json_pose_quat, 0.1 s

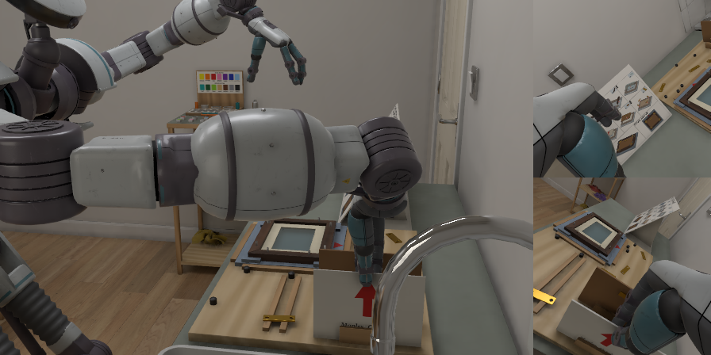R 840 -271 152, 0 0 -100, 0 100 0, 0, tips 21 47 154, 30 66 156, 6 67 156. L 553 475 371, 0 0 -100, -97 25 0, 119, tips 21 14 152, 30 -130 154, 6 -130 154. Base. Camera 855 -1153 574, -19 94 -29, 98 19 -2
{"right": {"position": [0.840, -0.271, 0.152], "rotation": [0.001, 0.001, 1.000, -0.001], "gripper": 0.000, "thumb": [0.021, 0.047, 0.154], "index": [0.030, 0.066, 0.156], "middle": [0.006, 0.067, 0.156]}, "left": {"position": [0.553, 0.475, 0.371], "rotation": [0.003, -0.611, 0.791, 0.001], "gripper": 0.119, "thumb": [0.021, 0.014, 0.152], "index": [0.030, -0.130, 0.154], "middle": [0.006, -0.130, 0.154]}, "base": [0.000, 0.000, 0.000]}

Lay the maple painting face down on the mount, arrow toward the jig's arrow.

{"right": {"position": [0.841, -0.270, 0.183], "thumb": [0.023, 0.064, 0.147], "index": [0.030, 0.056, 0.151], "middle": [0.006, 0.062, 0.152]}}
